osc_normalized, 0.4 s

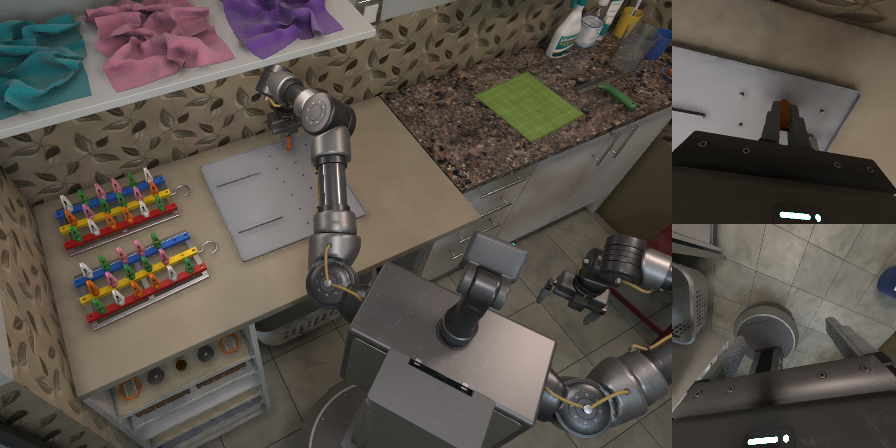R 387 -244 882, 0 0 -100, 0 -100 0, 110. L 516 650 897, 0 0 -100, 82 -57 0, 11. Base. Camera -390 67 1977, 53 23 -81, 47 -88 6

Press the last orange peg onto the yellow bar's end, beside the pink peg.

[0.000, 0.000, 0.000, 0.000, 0.000, 0.000, -1.00, -0.272, 0.019, 0.103, -0.003, 0.005, 0.149, 1.00, 0.000, 0.000, 0.000]
